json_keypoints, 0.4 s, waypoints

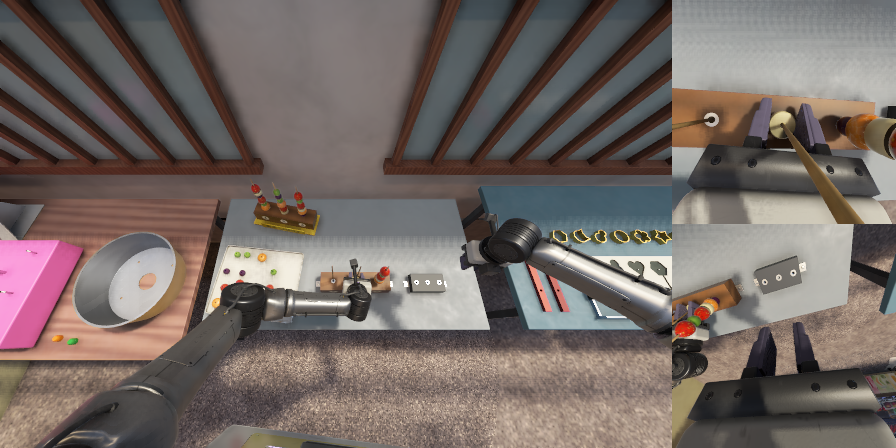R 436 -355 318, 0 0 -100, 0 -100 0, 24. L 413 -50 84, 63 1 -78, 1 -100 0, 31. Base. Head 6 64. Camera 221 6 940, 43 4 -90, 10 -99 0
{"right": {"points": [435.7, -354.6, 438.1, 435.8, -332.5, 318.1, 435.8, -376.6, 318.1]}, "left": {"points": [337.4, -51.1, 177.7, 413.0, -75.6, 84.3, 412.3, -24.7, 84.2]}, "base": [0.0, 0.0, 0.000], "head": [0.101, 1.122]}

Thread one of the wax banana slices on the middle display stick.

{"right": {"points": [435.0, -353.8, 437.6, 435.2, -331.6, 317.6, 435.3, -375.8, 317.6]}, "left": {"points": [337.6, -51.0, 177.9, 413.2, -81.1, 84.4, 412.1, -19.2, 84.1]}, "base": [0.0, -0.4, 0.000], "head": [0.102, 1.122]}
